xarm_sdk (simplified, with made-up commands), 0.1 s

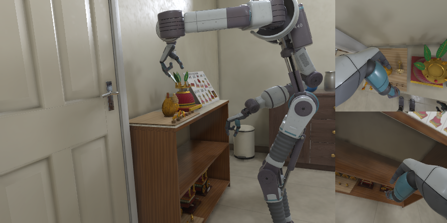R 358 -262 621, 11 16 -98, 98 -15 8, 15, tips 21 33 153, 23 82 155, 9 54 93. L 623 87 1107, -35 -32 -88, -75 -47 47, 53, tips 21 -4 153, 21 -100 155, 8 -55 93. Base. Camera -133 1552 1119, 48 -86 -16, -87 -48 -6
right.set_servo_cartesian([358.0, -261.8, 621.1, 175.2, -10.0, 82.0])
right.set_gripper_position(106)
right.move_thumb(21.3, 33.2, 153.4)
right.move_index(22.8, 82.4, 154.9)
right.move_middle(8.9, 54.5, 92.5)
left.set_servo_cartesian([622.8, 87.3, 1107.5, 152.0, -4.2, -55.7])
left.set_gripper_position(377)
left.move_thumb(21.4, -4.3, 153.3)
left.move_index(21.3, -100.3, 154.6)
left.move_middle(8.2, -54.6, 92.9)
base.move(0.0, 0.0, 0.0)

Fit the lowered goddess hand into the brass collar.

right.set_servo_cartesian([358.3, -261.7, 621.4, 175.2, -10.0, 82.0])
right.set_gripper_position(108)
right.move_thumb(21.7, 33.7, 152.6)
right.move_index(22.6, 82.4, 154.2)
right.move_middle(8.9, 54.4, 92.5)
left.set_servo_cartesian([607.5, 107.1, 1092.4, 152.3, -3.9, -75.7])
left.set_gripper_position(301)
left.move_thumb(21.4, -14.3, 153.3)
left.move_index(21.3, -95.3, 154.6)
left.move_middle(8.0, -54.8, 92.6)
base.move(-0.1, -0.1, 0.0)
